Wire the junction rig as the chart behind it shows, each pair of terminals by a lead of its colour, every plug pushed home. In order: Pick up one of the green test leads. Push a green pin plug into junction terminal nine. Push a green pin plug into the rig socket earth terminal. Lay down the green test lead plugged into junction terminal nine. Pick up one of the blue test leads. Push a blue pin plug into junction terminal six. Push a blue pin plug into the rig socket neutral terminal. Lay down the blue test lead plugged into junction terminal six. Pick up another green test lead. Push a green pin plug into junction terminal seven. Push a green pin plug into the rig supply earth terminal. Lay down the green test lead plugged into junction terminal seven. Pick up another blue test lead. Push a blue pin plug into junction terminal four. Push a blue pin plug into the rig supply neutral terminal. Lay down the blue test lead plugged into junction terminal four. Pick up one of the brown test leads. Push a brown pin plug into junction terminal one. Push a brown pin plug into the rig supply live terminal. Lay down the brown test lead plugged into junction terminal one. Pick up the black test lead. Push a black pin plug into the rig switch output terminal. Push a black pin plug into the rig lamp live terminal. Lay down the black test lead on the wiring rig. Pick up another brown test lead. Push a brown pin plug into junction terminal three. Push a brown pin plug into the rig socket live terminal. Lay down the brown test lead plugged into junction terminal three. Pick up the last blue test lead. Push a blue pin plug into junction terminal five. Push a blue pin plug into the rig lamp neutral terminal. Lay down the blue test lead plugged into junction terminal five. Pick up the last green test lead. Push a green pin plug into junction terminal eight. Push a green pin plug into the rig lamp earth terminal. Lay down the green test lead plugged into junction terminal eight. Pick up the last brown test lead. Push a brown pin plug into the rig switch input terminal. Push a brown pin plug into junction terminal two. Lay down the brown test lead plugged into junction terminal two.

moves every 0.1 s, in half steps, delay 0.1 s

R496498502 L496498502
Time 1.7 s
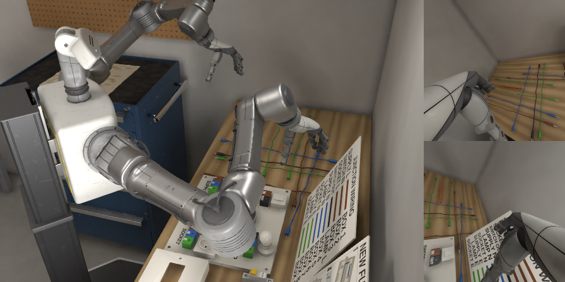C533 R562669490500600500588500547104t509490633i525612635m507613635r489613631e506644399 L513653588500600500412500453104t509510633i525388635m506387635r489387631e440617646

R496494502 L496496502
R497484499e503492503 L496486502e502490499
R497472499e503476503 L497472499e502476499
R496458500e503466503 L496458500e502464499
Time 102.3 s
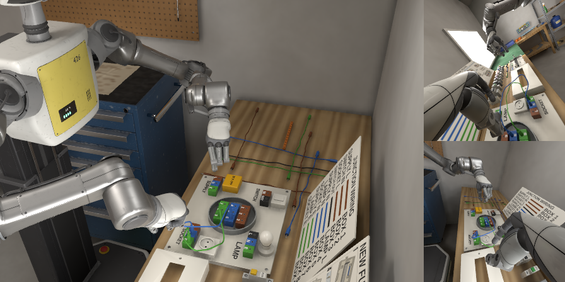C533 R470675431479593529580500560014t515529634i516571635m507547580r489543571e376625381 L506686502500595469497531595012t516471622i519433624m507453580r489457571e484664627

L570502594502492504500t501496500
L570502594502490504500t500498500
R498498501 L570502594502488504500t500496499i500504498m500500499r500500499
L568502593500488504500t500499500i500501500m500499500r500499500
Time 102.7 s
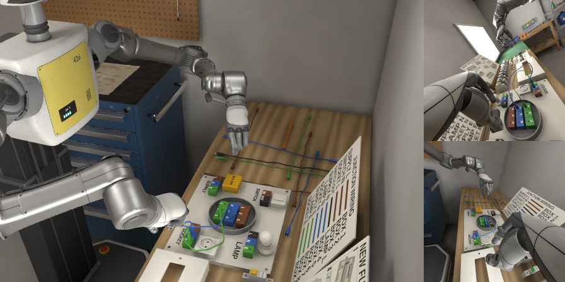C533 R470675431479593529580500560014t515529634i516571635m507547580r489543571e376625381 L521687522499595469490531595006t517466622i519434624m507453580r489457571e481655640

L568502593502486504500i500501500m500500501
L568502593502482504500t500495499i501506498m500500499r500500499
L570502592502480506500t500500501i500499500m500500501r500501500
L570502592504480505500t500499501
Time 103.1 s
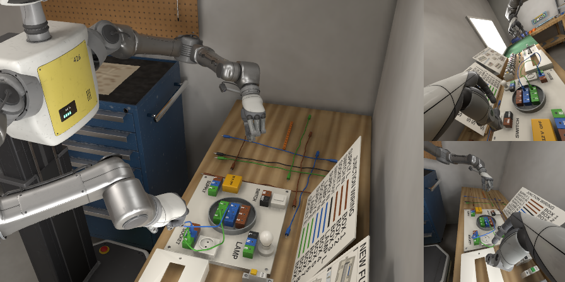C533 R470675431479593529580500560014t515529634i516571635m507547580r489543571e376625381 L535687541500595469479530593001t518463621i519438623m507453579r489456571e477649649

L568502593504478505500m500500501r500500501
L568502593506476504500
L567502591507474506500
L568502593509472505500
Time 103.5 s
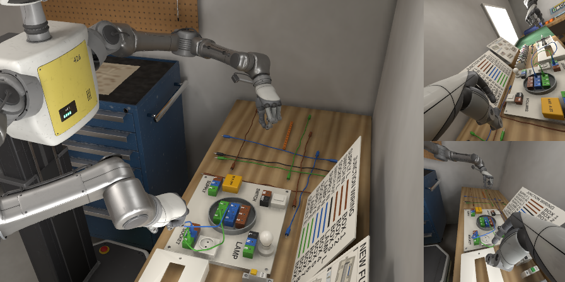C533 R470675431479593529580500560014t515529634i516571635m507547580r489543571e376625381 L550688560501596472463526589003t517463623i519435624m507453580r489457572e474645653

L568502593509470505500
L567504591510470504500
L566510589510470504500
L565518587512468503500
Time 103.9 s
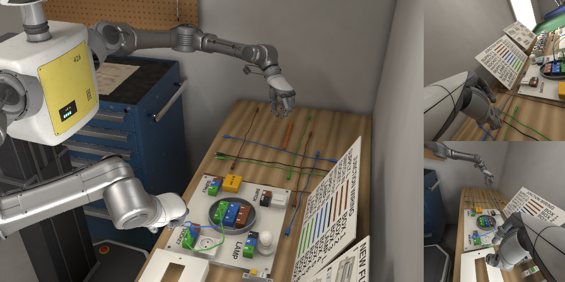C533 R470675431479593528580500560014t515529634i516571635m507547580r489543571e376625381 L565689579501598478444519581003t517463623i519435624m507453580r489457572e475642654

L564532584514468503500
L560544581514468503500
L558558575514468503500
L554566571514468503500
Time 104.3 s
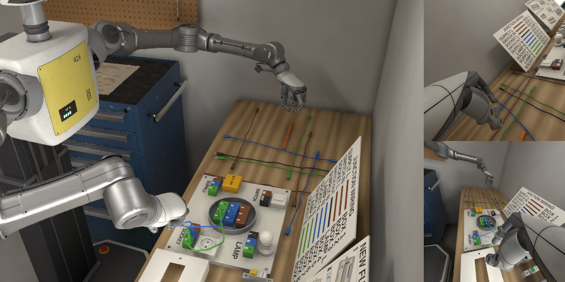C533 R470675431479593528580500560014t515529634i516571635m507547580r489543571e376625381 L578697597502599487427510567003t517463623i519435624m507453580r489457572e478643650

L548578562514470503500
L546582557513474501500
L544586553513476501500
L540578548511478500500
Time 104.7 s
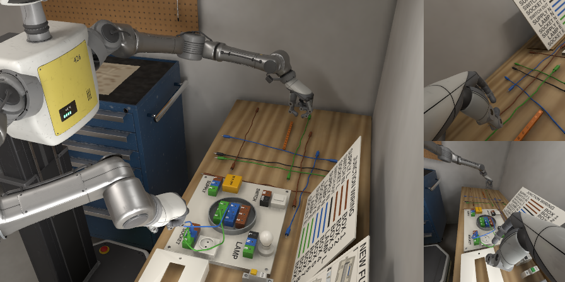C533 R470675431479593528580500560014t515529634i516571635m507547580r489543571e376625381 L589713611501600495415503552003t517463623i519435624m507453580r489457572e483650641

L528560536507484501500
L518538523506490499500
L508516509
hold
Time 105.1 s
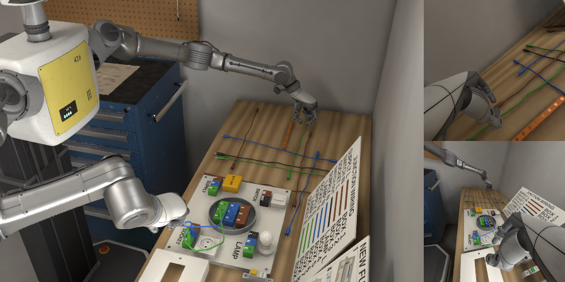C533 R470675431479593528580500560014t515529634i516571635m507547580r489543571e376625381 L595725619500600499410500543003t517463623i519435624m507453580r489457572e488653632

hold
hold
hold
hold
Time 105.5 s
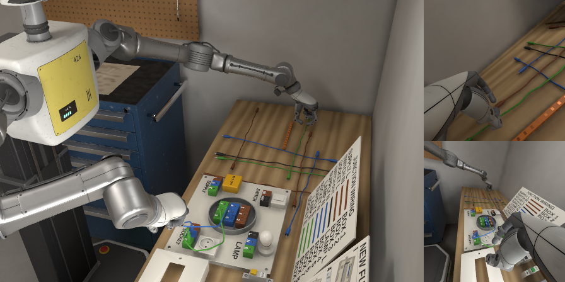C533 R470675431479593528580500560014t515529634i516571635m507547580r489543571e376625381 L595725619500600500410500543003t517463623i519435624m507453580r489457572e488653631

L497498497
L496496495
hold
hold
hold
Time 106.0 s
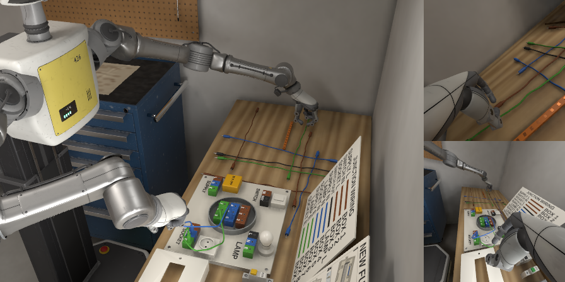C533 R470675431479593528580500560014t515529634i516571635m507547580r489543571e376625381 L595725618500600500410500543003t517463623i519435624m507453580r489457572e487653632

L490496481498500501500t500502500i500498500
L481492460499498503500e493498514
L469486437500496504500
L462484421498494505500i499500500
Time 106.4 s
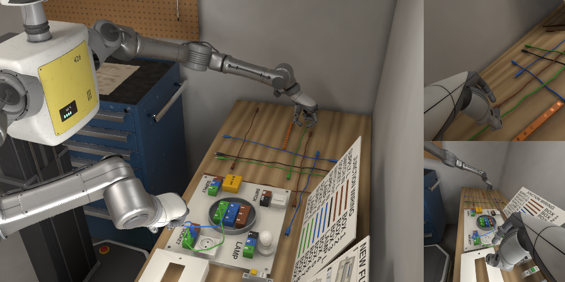C533 R470675431479593529580500560014t515529634i516571635m507547580r489543571e376625381 L592724611499600500409499541006t517465623i519433624m507453580r489457572e485653636

L458488411
L459494409501496502500
L460502411501496497500
L463510418500498496500
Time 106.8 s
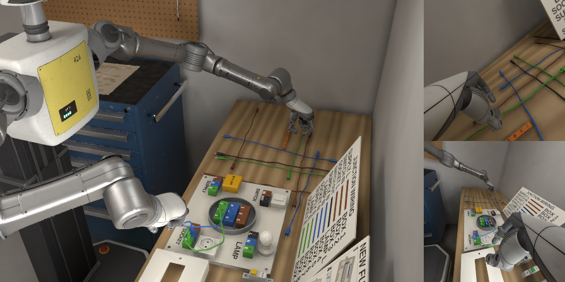C533 R470675431479593529580500560014t515529634i516571635m507547580r489543571e376625381 L584723592498600500408498538006t517465623i518433624m507453580r489457572e482656638

L470512439498498496500
L480508463
L490504482499500498500
hold
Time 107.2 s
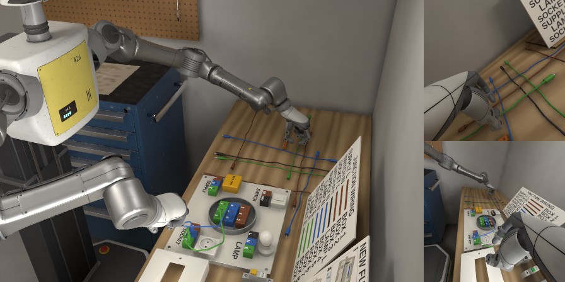C533 R470675431479593529580500560014t515529634i516571635m507547580r489543571e376625381 L580725583500600500407500537006t517465623i518433624m507453580r489457572e480661636

hold
hold
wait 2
L497498503
hold
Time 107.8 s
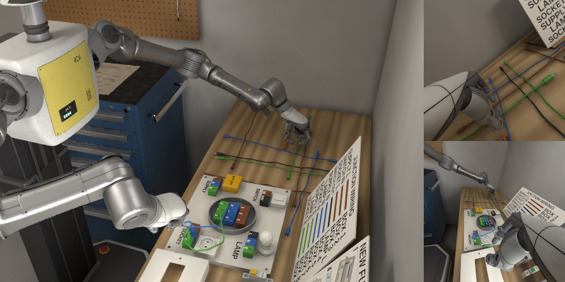C533 R470675431479593529580500560014t515529634i516571635m507547580r489543571e376625381 L580725583500600500407500538006t517465623i518433624m507453580r489457572e480661637

hold
hold
L498518496500504500500
L499536492500508500500
L499550487500508500500
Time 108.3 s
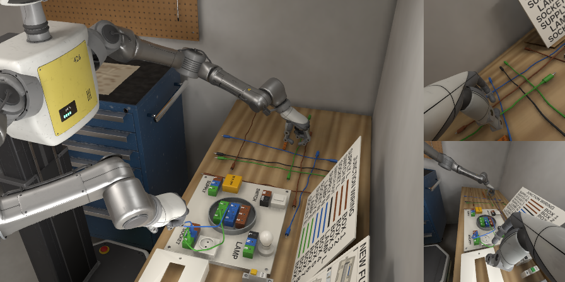C533 R470675431479593528580500560014t515529634i516571635m507547580r489543571e376625381 L580727583500600500408500539006t517465623i518433624m507453580r489457572e480662635

L500552489500506500500
L498542494
L497526499
hold
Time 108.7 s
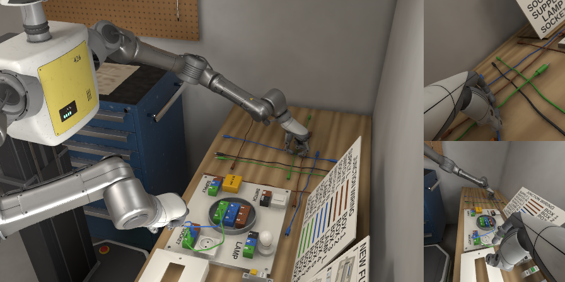C533 R470675431479593528580500560014t515529634i516571635m507547580r489543571e376625381 L580737581500600500410500543006t517465623i518433624m507453580r489457572e480666631

hold
hold
L498502501
hold
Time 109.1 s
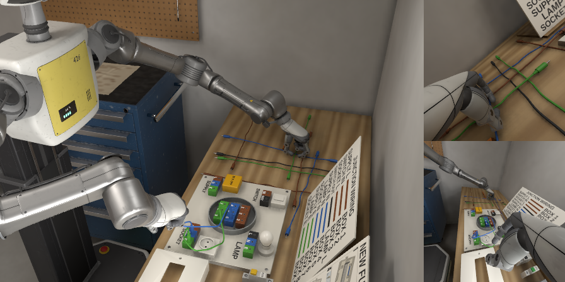C533 R470675431479593529580500560014t515529634i516571635m507547580r489543571e376625381 L580737581500600500410500543006t517465623i518433623m507453580r489457572e480666631

Lt500498500i500500501
Lt501495500i500504501
Lt501495500
L496504502t501494500i501505500
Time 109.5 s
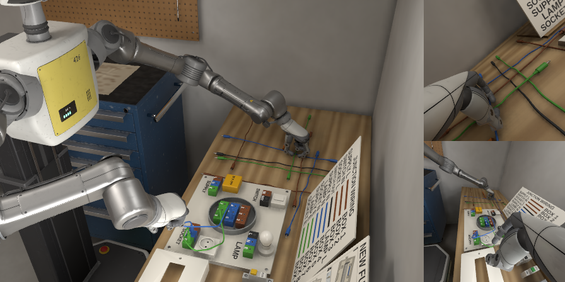C533 R470675431479593529580500560014t515529634i516571635m507547580r489543571e376625381 L580737581500600500410500543002t518462623i518435624m507453580r489457572e480666631

Lt501495500i501505500
Lt501495500i501505500
Lt501495500i500504501
Lt501495500i500504500
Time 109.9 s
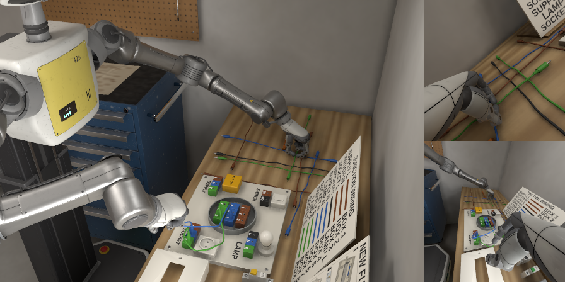C533 R470675431479593529580500560014t515529634i516571635m507547580r489543571e376625381 L580737581500600500410500543000t518457623i520440624m507453580r489457572e480666631

Lt501494500i500505500
Lt501494499i500506499
Lt501493497i501506497m500499499r500500499
Lt502487494i503512494m500500497r500500497
